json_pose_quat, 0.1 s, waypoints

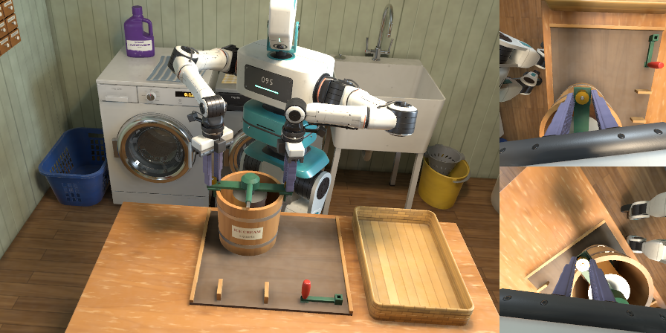R 496 47 242, 0 0 -100, -98 18 0, 27. L 361 249 244, 0 0 -100, 72 69 0, 37. Base. Camera 1481 894 1139, -68 -49 -55, -60 80 4
{"right": {"position": [0.496, 0.047, 0.242], "rotation": [0.002, 0.641, -0.768, 0.000], "gripper": 0.027}, "left": {"position": [0.361, 0.249, 0.244], "rotation": [0.001, 0.391, 0.920, 0.001], "gripper": 0.037}, "base": [0.000, 0.000, 0.000]}

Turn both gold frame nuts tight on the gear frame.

{"right": {"position": [0.496, 0.047, 0.246], "rotation": [0.000, 0.641, -0.767, 0.003], "gripper": 0.036}, "left": {"position": [0.361, 0.249, 0.243], "gripper": 0.036}}
